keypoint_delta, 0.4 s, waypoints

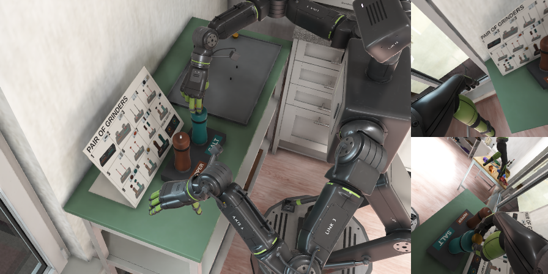R -22 1092 996, -1 100 2, -32 1 -95, 20, tips 14 30 124, 24 64 125, 6 65 125, -10 40 61, -21 40 54. L -76 1060 601, 0 100 0, 97 0 -23, 96, tips 15 12 123, 21 -106 124, 4 -106 125, -13 -107 122, -28 -104 102. Base. Camera 2085, 0 78 62, 100 0 0

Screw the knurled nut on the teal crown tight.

R499500500507500477494499522t502511497i499494498m500495498r500501497l500501497 L499501499 B500500500
